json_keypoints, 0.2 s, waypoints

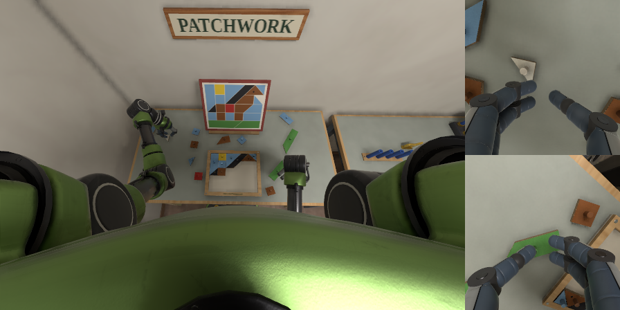R 282 -279 885, -7 10 -99, -57 81 12, 16, tips 0 -17 145, 12 16 147, -12 15 146. L 544 357 868, 0 11 -99, 2 -99 -11, 15, tips 0 17 145, 12 -16 146, -12 -16 146. Base. Head -2 69. Camera 88 -1 1674, 36 -1 -93, -4 -100 0
{"right": {"points": [291.1, -290.4, 1004.5, 292.4, -293.0, 883.2, 272.0, -264.1, 887.6], "thumb": [0.0, -17.1, 145.4], "index": [11.5, 16.1, 146.6], "middle": [-11.5, 15.2, 146.4]}, "left": {"points": [544.1, 343.9, 987.0, 543.9, 339.6, 865.8, 543.3, 374.7, 869.7], "thumb": [0.0, 16.7, 145.0], "index": [11.5, -15.9, 146.2], "middle": [-11.5, -15.6, 146.4]}, "base": [0.0, 0.0, 0.000], "head": [-0.037, 1.199]}

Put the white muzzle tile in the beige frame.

{"right": {"points": [291.1, -290.4, 1004.4, 292.7, -293.2, 883.1, 271.7, -264.5, 887.5], "thumb": [0.0, -17.0, 145.4], "index": [11.5, 16.7, 146.7], "middle": [-11.5, 14.7, 145.9]}, "left": {"points": [553.9, 374.2, 983.9, 553.8, 370.7, 862.7, 553.5, 406.3, 866.9], "thumb": [0.0, 17.4, 144.9], "index": [11.5, -16.0, 146.2], "middle": [-11.5, -15.0, 145.8]}, "base": [-0.3, 0.0, 0.000]}
